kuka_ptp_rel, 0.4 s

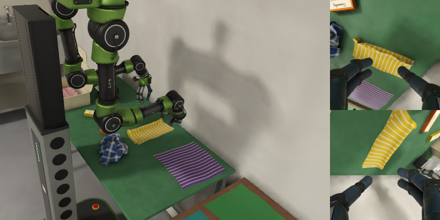R joints 3 -7 104 11 -67 -121, 494 -126 175, 12 70 -71, -66 59 47, 45, tips 0 -32 146, 12 30 147, -12 30 147. L joints -13 -1 105 -8 -74 -145, 488 110 177, -11 -23 -97, 94 30 -18, 45, tips 0 32 145, 12 -30 147, -12 -31 146. Torso joints 842. Base. Camera -410 -1186 1071, 54 66 -52, 80 -59 9

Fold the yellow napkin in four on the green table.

R: PTP_REL {A1 -5.00, A2 0.21, A3 1.59, A4 -4.08, A5 1.27, A6 -10.35}
R: GRIP(44.9)
L: PTP_REL {A1 -2.82, A2 -0.97, A3 0.68, A4 -0.99, A5 2.24, A6 -2.26}
L: GRIP(45.4)
